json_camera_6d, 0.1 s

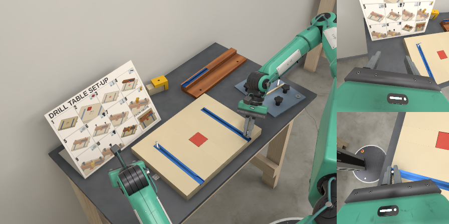R 314 83 1451, -16 96 23, -92 -23 32, 6. L -149 188 1216, -25 -2 97, 92 -31 23, 70. Base. Camera 2013, -7 -69 -72
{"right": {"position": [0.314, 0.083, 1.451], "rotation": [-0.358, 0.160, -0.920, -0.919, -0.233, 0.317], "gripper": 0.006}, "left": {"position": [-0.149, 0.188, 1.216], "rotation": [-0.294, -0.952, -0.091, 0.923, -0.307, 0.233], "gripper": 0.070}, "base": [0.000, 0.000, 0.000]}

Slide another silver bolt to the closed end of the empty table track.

{"right": {"position": [0.315, 0.083, 1.451], "rotation": [-0.358, 0.160, -0.920, -0.919, -0.233, 0.318], "gripper": 0.000}, "left": {"position": [-0.149, 0.188, 1.216], "rotation": [-0.293, -0.952, -0.092, 0.923, -0.307, 0.233], "gripper": 0.070}, "base": [0.000, 0.000, 0.000]}
